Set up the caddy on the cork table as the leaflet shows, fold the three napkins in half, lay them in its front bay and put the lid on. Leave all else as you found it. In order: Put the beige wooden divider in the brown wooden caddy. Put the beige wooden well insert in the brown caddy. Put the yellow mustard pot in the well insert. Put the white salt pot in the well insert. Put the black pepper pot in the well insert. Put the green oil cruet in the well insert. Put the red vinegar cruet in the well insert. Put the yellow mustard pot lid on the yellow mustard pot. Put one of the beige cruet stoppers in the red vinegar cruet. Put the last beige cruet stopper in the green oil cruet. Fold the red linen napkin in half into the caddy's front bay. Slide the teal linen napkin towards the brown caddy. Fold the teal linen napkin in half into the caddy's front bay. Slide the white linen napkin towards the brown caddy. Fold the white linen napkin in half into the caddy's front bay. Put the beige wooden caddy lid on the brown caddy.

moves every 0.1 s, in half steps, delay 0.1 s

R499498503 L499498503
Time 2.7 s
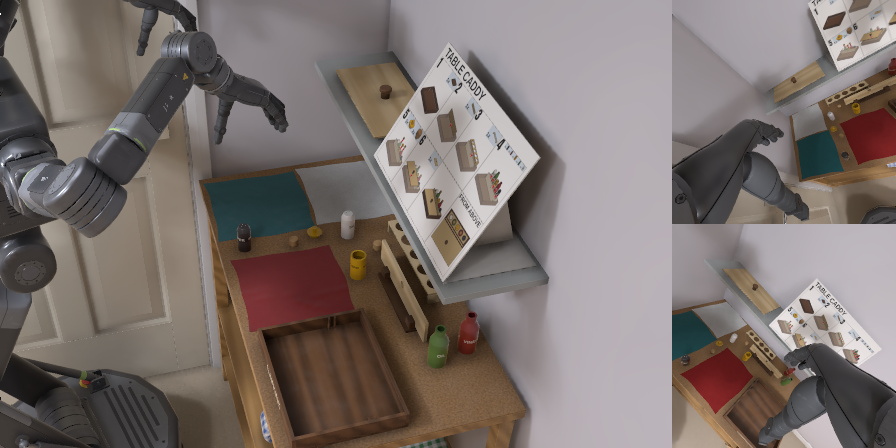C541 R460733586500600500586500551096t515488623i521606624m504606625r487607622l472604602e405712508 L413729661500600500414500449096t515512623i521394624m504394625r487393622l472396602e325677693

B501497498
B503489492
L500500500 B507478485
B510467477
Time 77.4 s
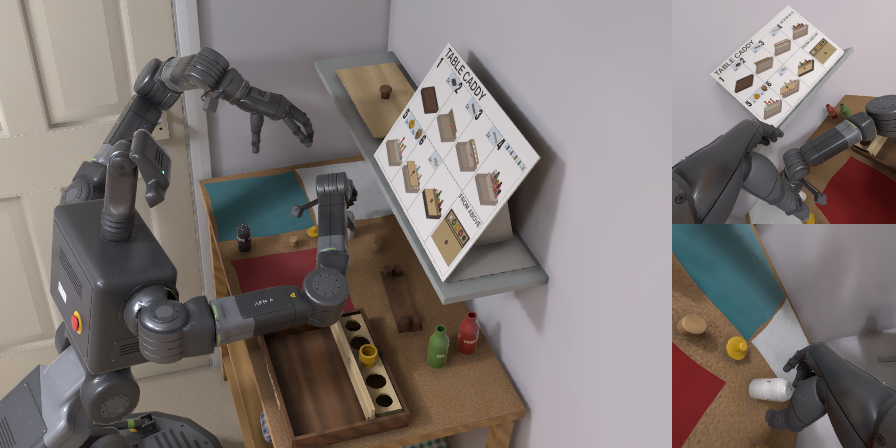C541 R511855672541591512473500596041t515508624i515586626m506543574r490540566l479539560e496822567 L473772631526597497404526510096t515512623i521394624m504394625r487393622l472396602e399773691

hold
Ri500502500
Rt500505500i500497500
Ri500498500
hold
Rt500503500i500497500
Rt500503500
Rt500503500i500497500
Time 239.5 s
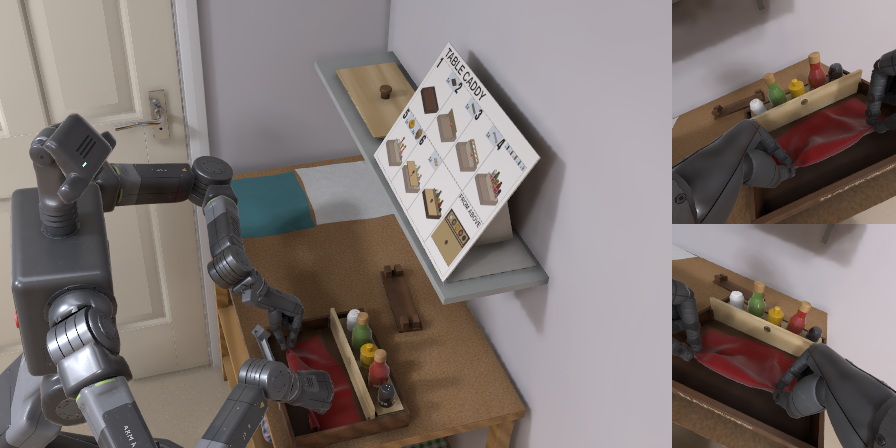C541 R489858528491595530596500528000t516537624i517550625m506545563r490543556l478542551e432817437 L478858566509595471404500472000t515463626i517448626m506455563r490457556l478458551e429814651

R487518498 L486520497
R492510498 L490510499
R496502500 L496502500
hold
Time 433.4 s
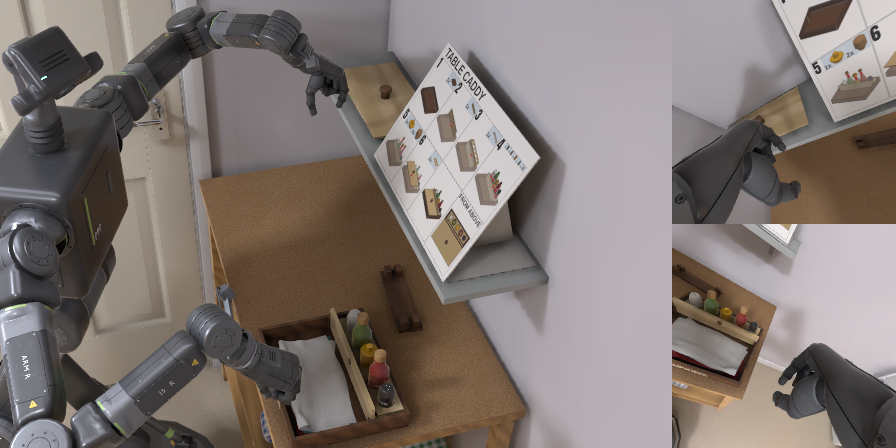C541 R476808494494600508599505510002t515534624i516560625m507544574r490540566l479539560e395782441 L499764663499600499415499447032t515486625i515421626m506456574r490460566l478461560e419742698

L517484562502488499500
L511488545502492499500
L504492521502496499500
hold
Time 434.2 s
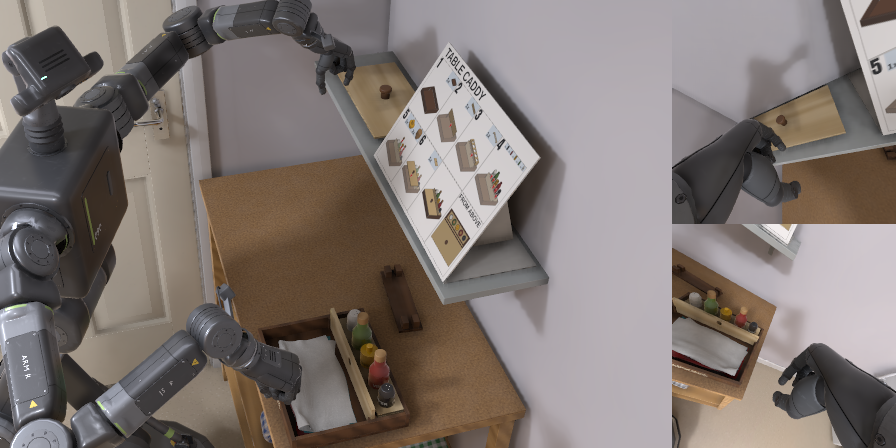C541 R476808494494600508599505510002t515534624i516560625m507544574r490540566l479539560e395782441 L502761675500600500420500440032t515486625i515421626m506456574r490460566l478461560e419742698

hold
L498498497
hold
L498498497
hold
L499498498
hold
L506500506
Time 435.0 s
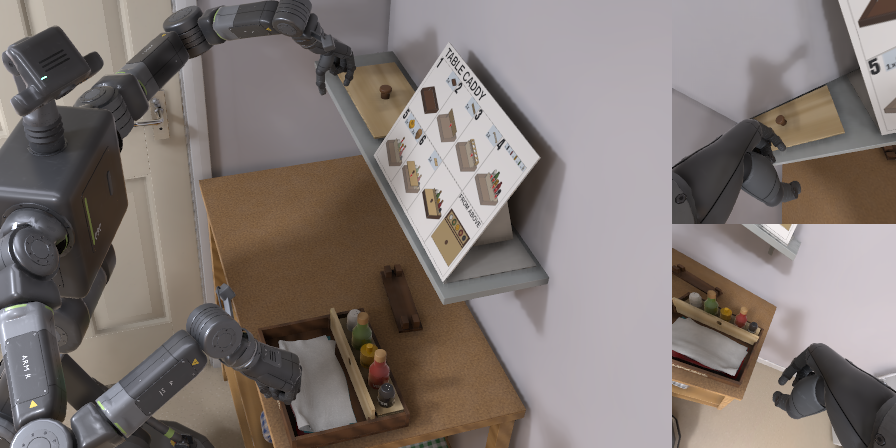C541 R476808494494600508599505510002t515534624i516560625m507544574r490540566l479539560e395782441 L502761675500600500420500440032t515486625i515421626m506456574r490460566l478461560e419742698

L518502517
L536506532
L552508546
L562510554
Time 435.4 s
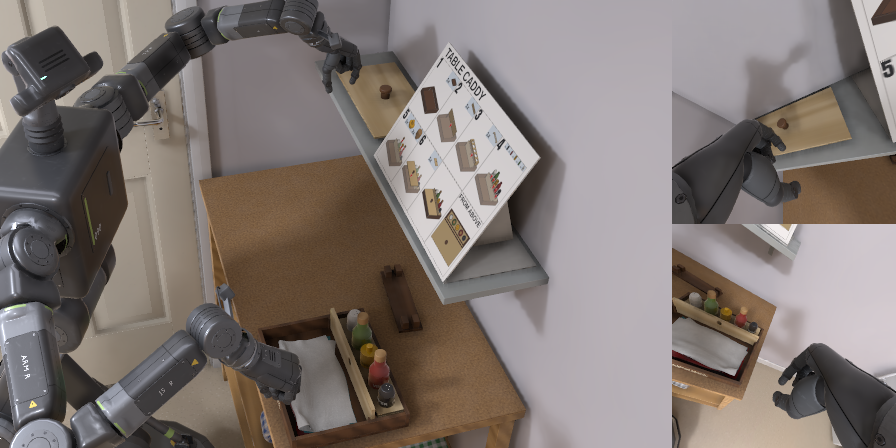C541 R476808494494600508599505510002t515534624i516560625m507544574r490540566l479539560e395782441 L507762679500600500420500440032t515486625i515421626m506456574r490460566l478461560e420742697

L566510558
L565512556
L564514554
L559518550
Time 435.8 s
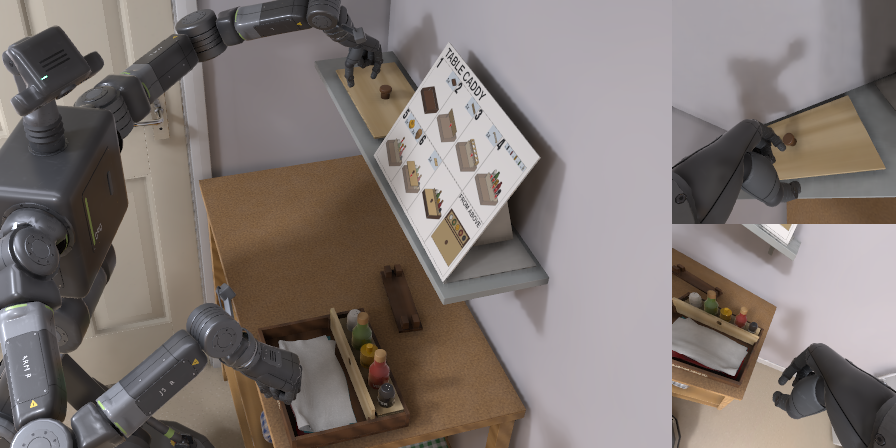C541 R477808494494600508599505510002t515534624i516560625m507544574r490540566l479539560e395782441 L521765692499600499420499440032t515486625i515421626m506456574r490460566l478461560e428742693

L555524546
L544526536
L530520526
L517512516
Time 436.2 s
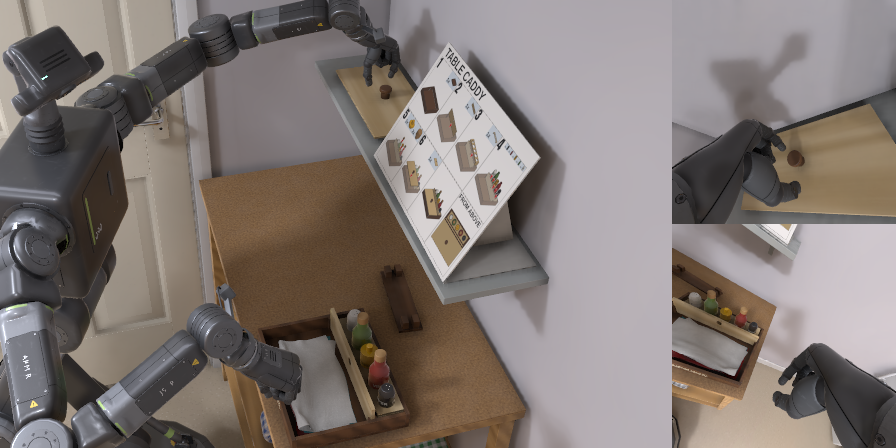C541 R477808494494600508599505510002t515534624i516560625m507544574r490540566l479539560e395782441 L530770699499600499420499440032t515486625i515421626m506456574r490460566l478461560e434742688

hold
hold
hold
hold
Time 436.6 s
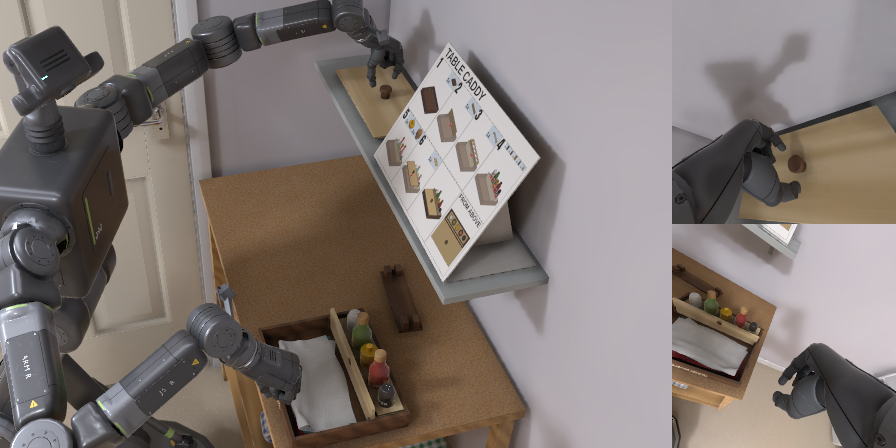C541 R476808494494600508599505510002t515534624i516560625m507544574r490540566l479539560e395782441 L531771700500600500420500440032t515486625i515421626m506456574r490460566l478461560e435743688

L500502500t500496500i500503500
L502508499
L503514501t501489499i501510499m500500498r500500498l501500498
L503518501t500498500i500502500m500501500r499500500l501500500
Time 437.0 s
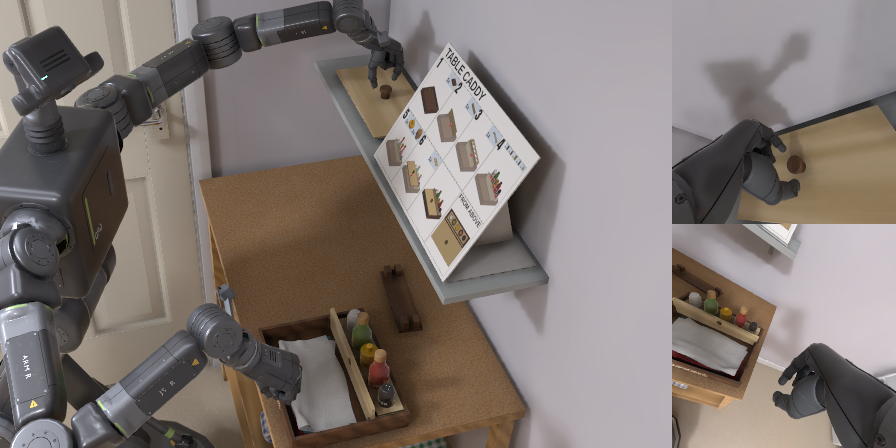C541 R477808494494600508599505510002t515534624i516560625m507544574r490540566l479539560e395782441 L532773700500600500420500440025t515481624i515425625m506456574r490460566l479461559e435743688

L503522501t501490498i501510498m500500499r500500499l500500499
L500522500t499503500i499497500m500500501r500500501l500500501
L500522500
L497520499i499495501
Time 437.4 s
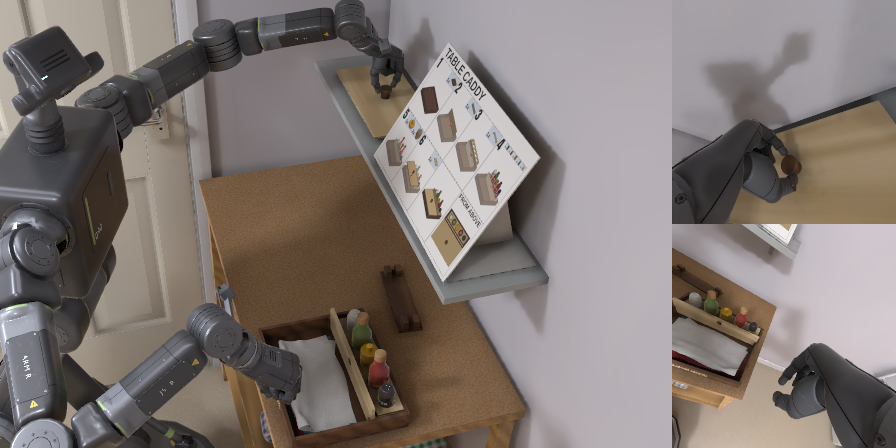C541 R477808494494600508599505510002t515534624i516560625m507544574r490540566l479539560e395782441 L533777701500600500420500440020t515477624i515429625m506457573r490460565l479461559e435745688

L497516499t500502500
L497508499
hold
hold
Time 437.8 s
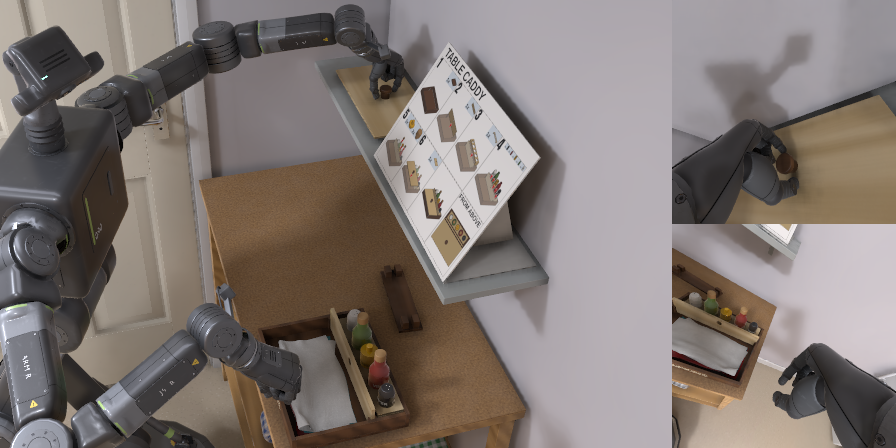C541 R476808494494600508599505510002t515534624i516560625m507544574r490540566l479539560e395782441 L533780701500600500420500440025t515481624i515425625m506457574r490460566l479461560e435746688

hold
hold
hold
L496496498
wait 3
Lt500495500i500505500
hold
Li500505500
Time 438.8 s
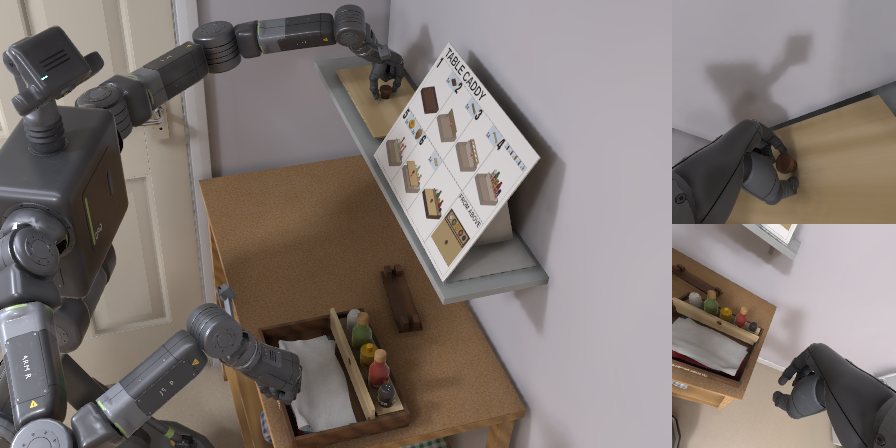C541 R477808494494600508599505510002t515534624i516560625m507544574r490540566l479539560e395782441 L533780701500600500420500440021t515479624i515428625m506457574r490460566l479461560e435746688

Lt500497500i500505500
Lt500497500i500505500
Lt500497500i500505500
Lt500497500i500506500
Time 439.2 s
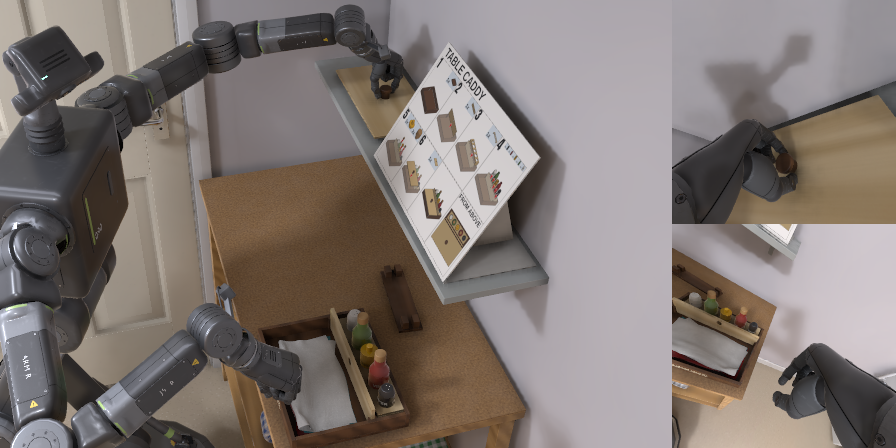C541 R476808494494600508599505510002t515534624i516560625m507544574r490540566l479539560e395782441 L533780701500600500420500440014t515474624i515434626m506457574r490460566l479461560e435746688

Lt500497500i500506500
Lt500496501i500501500
Lt500497499i501506498
Lt501487496i502515495m500500498r500500498l500500498
Lt502478492i504524491m500500497r500500497l501500497
Lt502475491i504524490m500500497
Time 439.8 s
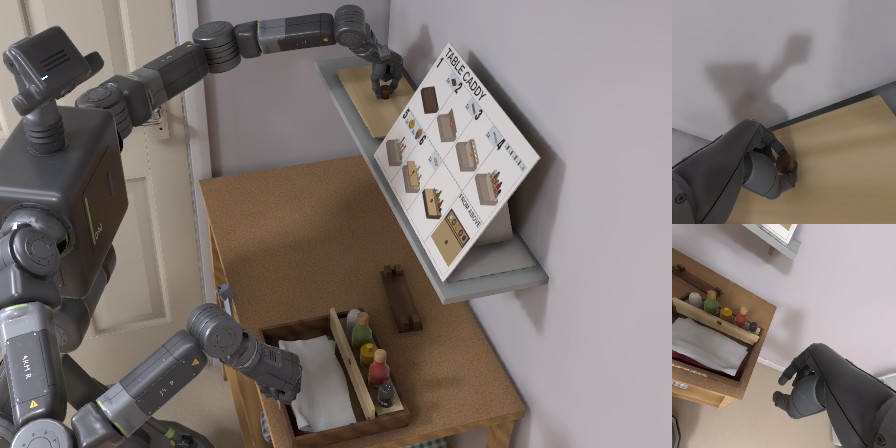C541 R477808494494600508599505510002t515534624i516560625m507544574r490540566l479539560e395782441 L533780701500600500420500440010t515472624i515438625m506456574r490460565l479461559e435746688

Li504524490m500500497r500500497l501499497
Lm500500497r500500497
Lm500500497l500500498
Lt502477492i496524489m500500497r500500497l500500498
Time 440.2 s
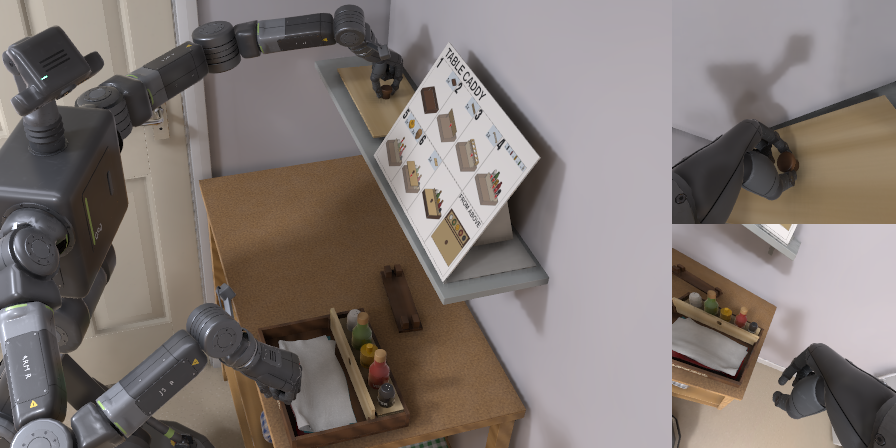C541 R476808494494600508599505510002t515534624i516560625m507544574r490540566l479539560e395782441 L533780701500600500420500440006t516470623i526441625m506456569r490460561l479460555e435746688

hold
Lt506477492m500500497r500499497l500499498
Lt511477492i504523490m500500497l500499498
hold
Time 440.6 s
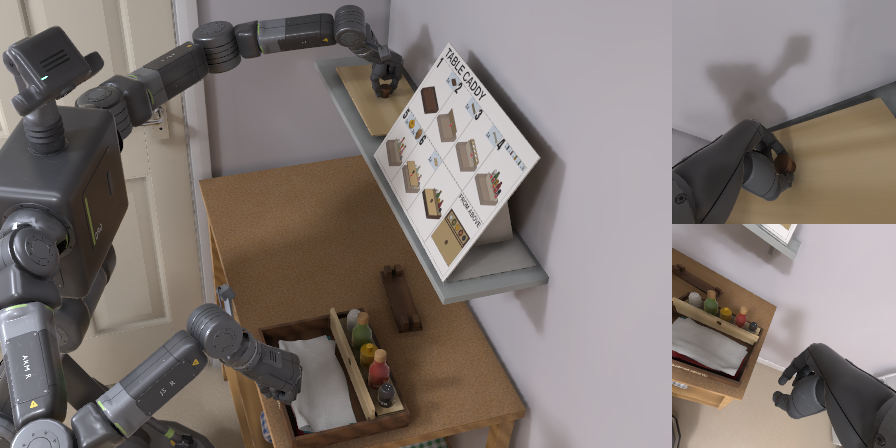C541 R477808494494600508599505510002t515534624i516560625m507544574r490540566l479539560e395782441 L533780701500600500420500440007t511470623i516440625m506456566r490459558l479460553e435746688

Li504523491m500499498r500499499l500499498
hold
hold
Li500524489r499499499
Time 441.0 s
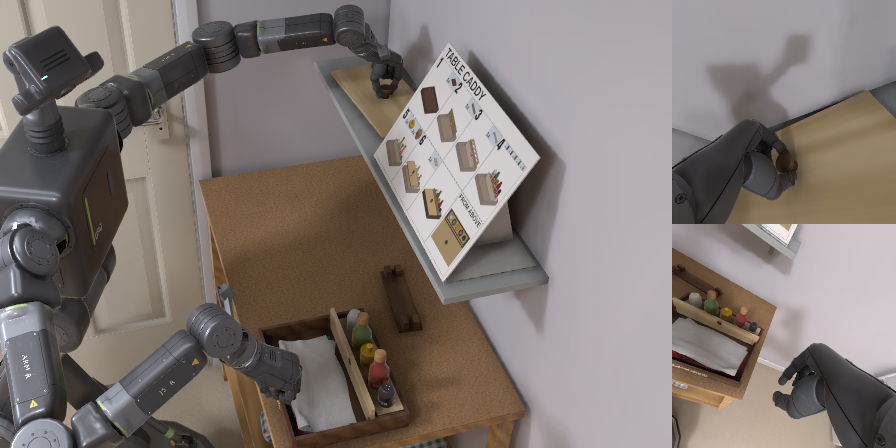C541 R476808494494600508599505510002t515534624i516560625m507544574r490540566l479539560e395782441 L532780701500600500420500440008t517470624i520440626m506455563r490458557l478459551e435746688

hold
hold
L497494499i497524489
L497490499
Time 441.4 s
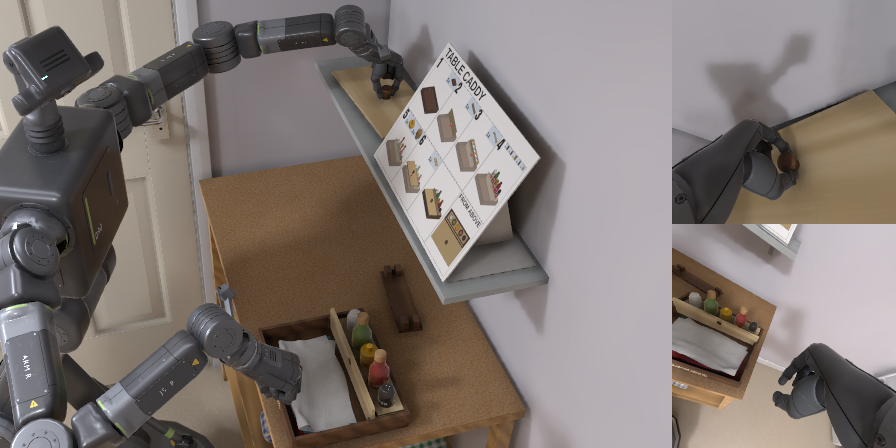C541 R477808494494600508599505510002t515534624i516560625m507544574r490540566l479539560e395782441 L533780701500600500420500440008t519471624i523440626m506455563r490458556l478458551e435746688

L496486498
L494482499t505476491r500499500
L493478497
L492476498
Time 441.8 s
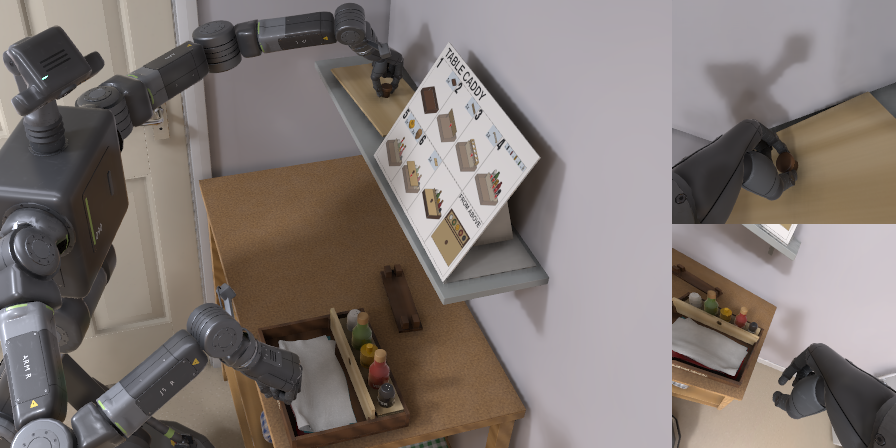C541 R477808494494600508599505510002t515534624i516560625m507544574r490540566l479539560e395782441 L532778701500600500420500440008t517470624i519440626m506455563r490457556l478458551e435745688

L490476495
L485476495
L482480494t506476492
L482484494
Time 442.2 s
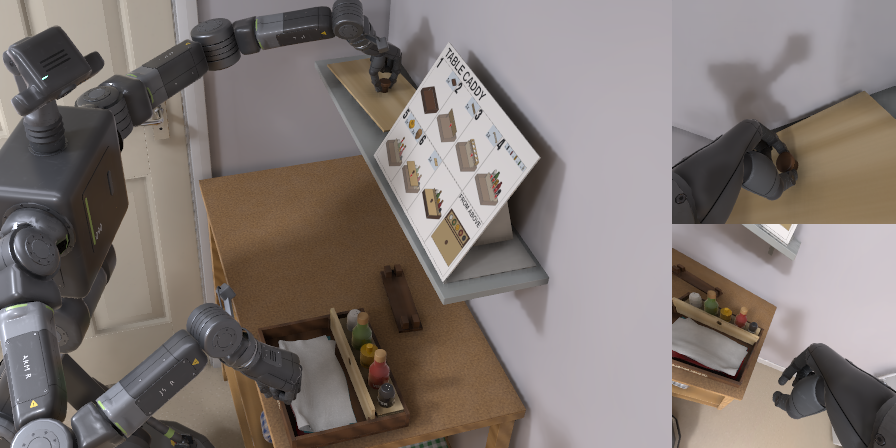C541 R477808494494600508599505510002t515534624i516560625m507544574r490540566l479539560e395782441 L531775700500600500420500440008t518470624i519440626m506455563r490457556l478458551e433744689

L488490496
hold
hold
hold
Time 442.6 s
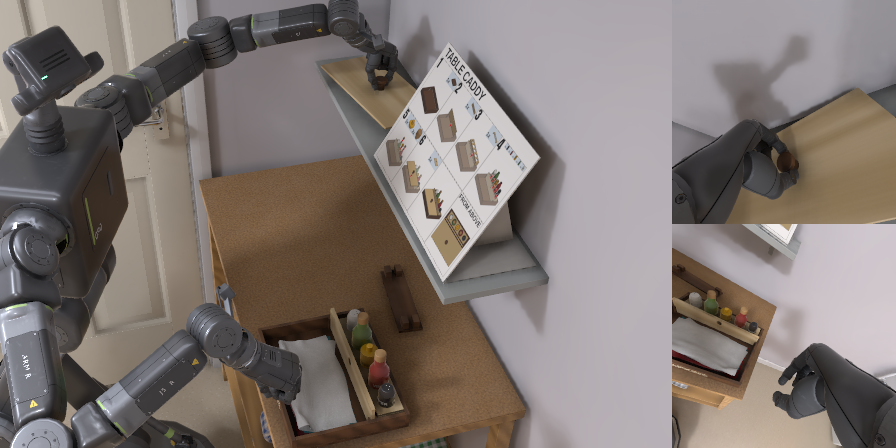C541 R477808494494600508599505510002t515534624i516560625m507544574r490540566l479539560e395782441 L529774700500600500420500440008t519470624i519440626m506455563r490457556l478458551e432744690

L480494494500502500500
L460492489501504497500
L437492485500508496500
L425492481500510496500
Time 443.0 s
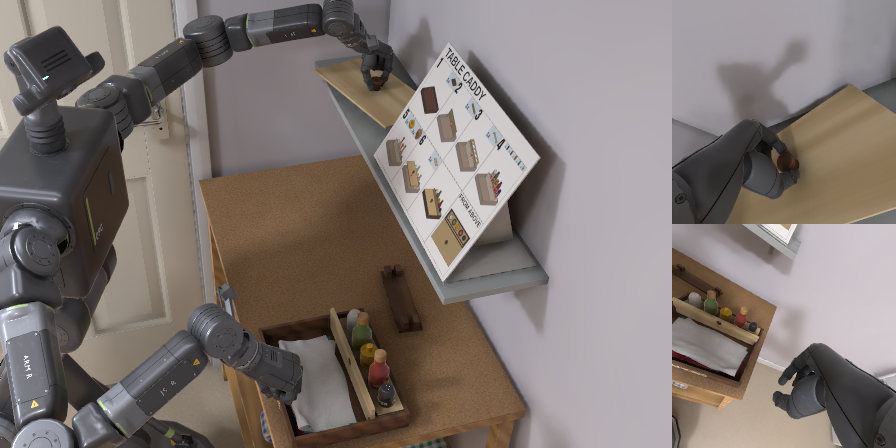C541 R477808494494600508599505510002t515534624i516560625m507544574r490540566l479539560e395782441 L523773698501600500418501442008t521470624i519440626m506455563r490457556l478458551e426745694

L416494479501510497500t501477491i501524489
L419494475501510497500
L420494474500508500500
L419494472500508500500
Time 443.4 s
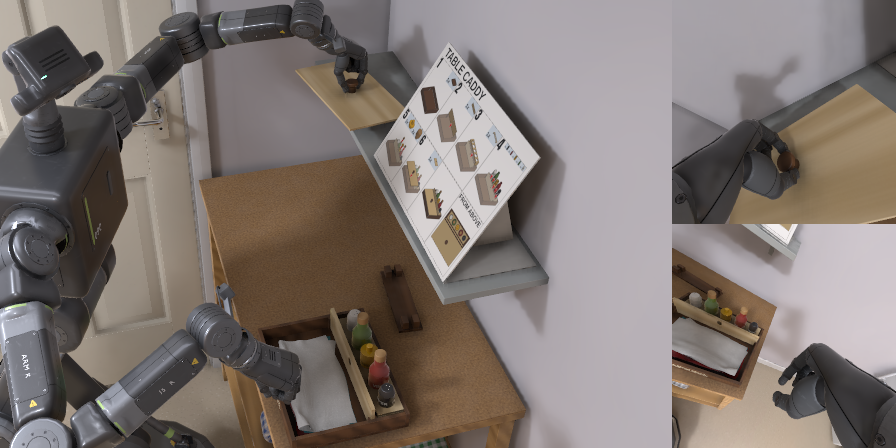C541 R476808494494600508599505510002t515534624i516560625m507544574r490540566l479539560e395782441 L508773694504600501415503448008t520470624i521440626m506455563r490457556l478458551e412748701

L418496473500508500500
L419496472499508498500
L421498471499508498500
L424500469500508500500
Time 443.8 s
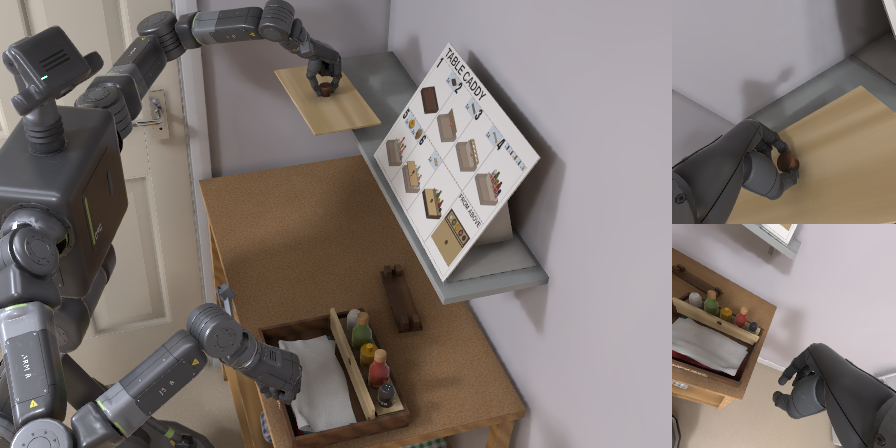C541 R476808494494600508599505510002t515534624i516560625m507544574r490540566l479539560e395782441 L493773689505600501412505452008t520470624i521440626m506455563r490457556l478458551e399750705

L431504465500508500500
L441508461500506500500
L453514451500504500500
L464522442
